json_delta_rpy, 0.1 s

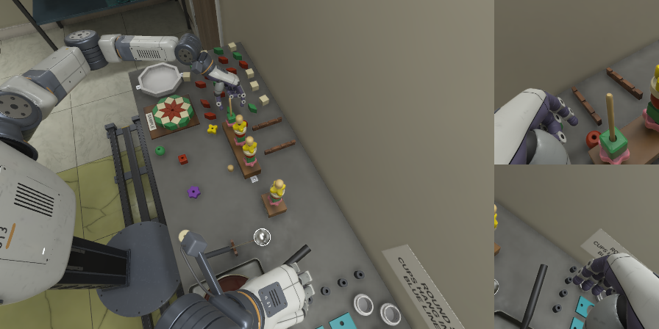R 574 -199 278, 0 0 -100, 98 20 0, 70, tips 15 5 124, 21 89 126, 4 90 126, -12 90 121, -28 92 108. L 578 381 105, 2 -40 -92, -100 -1 -1, 39, tips 15 -10 125, 15 -83 125, 7 -44 73, -10 -41 64, -22 -40 57. Camera 536 -194 773, 7 44 -89, 98 -18 -1

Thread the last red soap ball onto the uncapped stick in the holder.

{"left": {"position": {"x": 5.2, "y": 2.6, "z": -2.4}, "rotation": {"roll": 0.7, "pitch": -0.3, "yaw": -3.7}, "grip": 0.41, "ring": {"ring_x": 0.1, "ring_y": 0.3, "ring_z": 1.0}, "little": {"little_x": -0.2, "little_y": 0.9, "little_z": 1.1}}}
